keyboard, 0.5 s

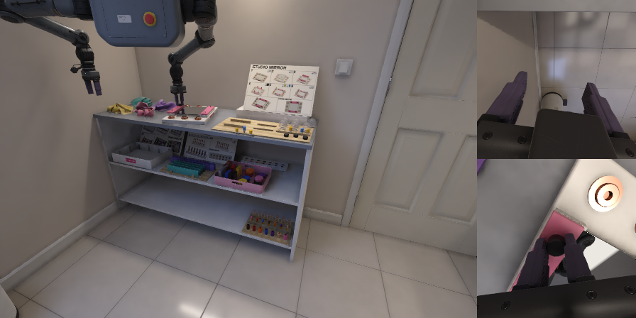R -406 355 1604, 0 100 0, 85 0 53, 25. L -850 248 1393, 0 100 0, 86 0 -52, 76. Base. Camera 1239, 0 44 90, 100 -1 0

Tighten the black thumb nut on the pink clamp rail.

R> s1 e55 x25
